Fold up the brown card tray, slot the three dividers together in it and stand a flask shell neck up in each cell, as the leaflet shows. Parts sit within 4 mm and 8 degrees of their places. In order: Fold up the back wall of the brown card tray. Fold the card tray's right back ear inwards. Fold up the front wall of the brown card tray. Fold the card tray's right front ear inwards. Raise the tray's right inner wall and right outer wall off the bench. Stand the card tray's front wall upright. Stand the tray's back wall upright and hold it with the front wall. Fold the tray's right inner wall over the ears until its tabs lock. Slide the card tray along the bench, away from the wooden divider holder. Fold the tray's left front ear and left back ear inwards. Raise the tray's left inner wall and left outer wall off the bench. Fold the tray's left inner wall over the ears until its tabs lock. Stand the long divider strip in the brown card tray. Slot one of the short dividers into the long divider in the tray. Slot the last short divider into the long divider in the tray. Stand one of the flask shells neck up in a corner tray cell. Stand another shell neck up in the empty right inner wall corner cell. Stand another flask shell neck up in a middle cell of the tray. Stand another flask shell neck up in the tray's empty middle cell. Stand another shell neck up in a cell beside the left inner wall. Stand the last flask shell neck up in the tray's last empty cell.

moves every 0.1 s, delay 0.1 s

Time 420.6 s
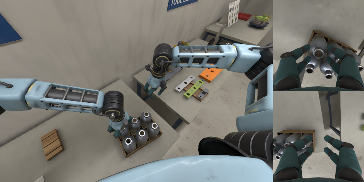C552 R517608333499600501587500549029t519478631i519522631m481523631r481478631e590544309 L476626294500600500560500580040t519528631i519472631m481471631r481528631e405545281

L475459480
L461458468
L451458461
L452461461
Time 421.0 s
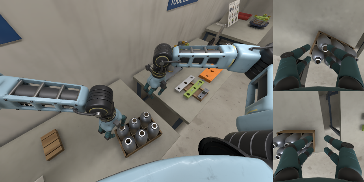C552 R517608333499600501587500549029t519478631i519522631m481523631r481478631e590544309 L468613288500600501560499580040t519528631i519472631m481471631r481528631e398537274

L459467466
L471476475
L484487485
hold
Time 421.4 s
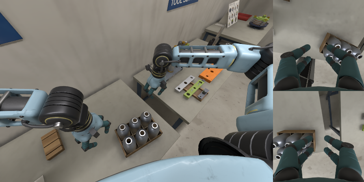C552 R517608333499600501587500549029t519478631i519522631m481523631r481478631e590544309 L456603278501600501560499580040t519528631i519472631m481471631r481528631e384533260

L498499498
hold
hold
hold
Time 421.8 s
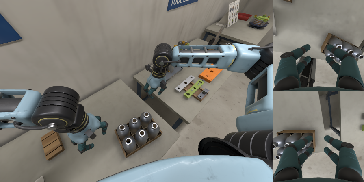C552 R517608333499600501587500549029t519478631i519522631m481523631r481478631e590544309 L455602277500600500560500580040t519528631i519472631m481471631r481528631e382533257

hold
hold
hold
hold
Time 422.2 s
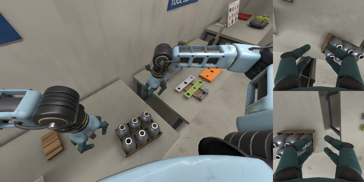C552 R517608333499600501587500549029t519478631i519522631m481523631r481478631e590544309 L455602277500600500560500580040t519528631i519472631m481471631r481528631e382533257

hold
hold
hold
hold
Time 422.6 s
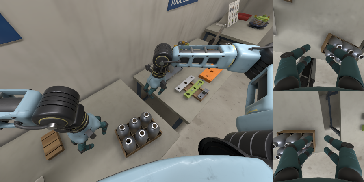C552 R517608333499600501587500549029t519478631i519522631m481523631r481478631e590544309 L455602277500600500560500580040t519528631i519472631m481471631r481528631e382533257

done
